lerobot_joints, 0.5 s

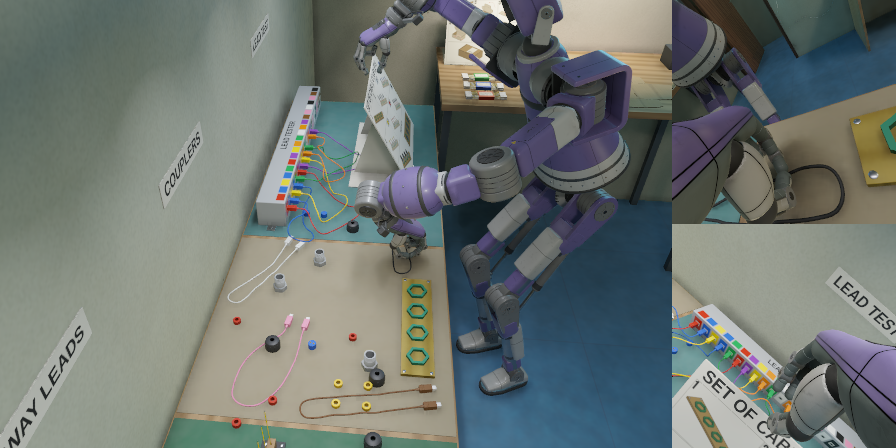R joints 151 69 -97 131 80 -88 70, 442 -238 332, 1 -1 -100, 99 -16 2, 23, tips 15 27 125, 24 66 125, 6 66 125, -10 40 66. L joints 103 31 -102 64 110 -98 -144, 470 209 8, 0 0 -100, 100 7 0, 0, tips 18 -40 107, 19 -52 108, 7 -44 68, -10 -40 60. Torso joints 422. Base. Camera 912 1251 966, -19 -77 -60, -97 24 -1
{"right_j1.pos": 151.3, "right_j2.pos": 68.8, "right_j3.pos": -97.5, "right_j4.pos": 130.6, "right_j5.pos": 79.6, "right_j6.pos": -88.3, "right_j7.pos": 69.7, "right_grip.pos": 24, "right_thumb_x.pos": 14.5, "right_thumb_y.pos": 27.5, "right_thumb_z.pos": 124.6, "right_index_x.pos": 24.0, "right_index_y.pos": 65.6, "right_index_z.pos": 125.4, "right_middle_x.pos": 6.1, "right_middle_y.pos": 65.6, "right_middle_z.pos": 125.2, "right_ring_x.pos": -10.0, "right_ring_y.pos": 40.1, "right_ring_z.pos": 66.3, "left_j1.pos": 103.4, "left_j2.pos": 30.9, "left_j3.pos": -102.3, "left_j4.pos": 63.8, "left_j5.pos": 110.1, "left_j6.pos": -97.7, "left_j7.pos": -144.2, "left_grip.pos": 0, "left_thumb_x.pos": 17.9, "left_thumb_y.pos": -39.6, "left_thumb_z.pos": 107.1, "left_index_x.pos": 19.3, "left_index_y.pos": -52.5, "left_index_z.pos": 108.0, "left_middle_x.pos": 6.6, "left_middle_y.pos": -44.2, "left_middle_z.pos": 68.0, "left_ring_x.pos": -9.8, "left_ring_y.pos": -40.1, "left_ring_z.pos": 60.0, "t1.pos": 421.6, "forward.pos": 0.0, "left.pos": 0.0, "turn_left.pos": 0.0}

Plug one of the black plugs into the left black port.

{"right_j1.pos": 151.2, "right_j2.pos": 68.8, "right_j3.pos": -97.6, "right_j4.pos": 130.6, "right_j5.pos": 79.5, "right_j6.pos": -88.2, "right_j7.pos": 69.8, "right_grip.pos": 24, "right_thumb_x.pos": 14.7, "right_thumb_y.pos": 27.4, "right_thumb_z.pos": 124.7, "right_index_x.pos": 23.7, "right_index_y.pos": 64.7, "right_index_z.pos": 125.4, "right_middle_x.pos": 6.0, "right_middle_y.pos": 66.3, "right_middle_z.pos": 125.3, "right_ring_x.pos": -10.0, "right_ring_y.pos": 40.0, "right_ring_z.pos": 66.4, "left_j1.pos": 103.2, "left_j2.pos": 32.0, "left_j3.pos": -104.2, "left_j4.pos": 58.0, "left_j5.pos": 109.8, "left_j6.pos": -98.3, "left_j7.pos": -151.4, "left_grip.pos": 1, "left_thumb_x.pos": 17.9, "left_thumb_y.pos": -45.2, "left_thumb_z.pos": 103.8, "left_index_x.pos": 19.7, "left_index_y.pos": -48.0, "left_index_z.pos": 105.6, "left_middle_x.pos": 6.6, "left_middle_y.pos": -44.2, "left_middle_z.pos": 64.5, "left_ring_x.pos": -9.8, "left_ring_y.pos": -41.1, "left_ring_z.pos": 57.6, "t1.pos": 422.2, "forward.pos": 0.1, "left.pos": 0.0, "turn_left.pos": 0.0}
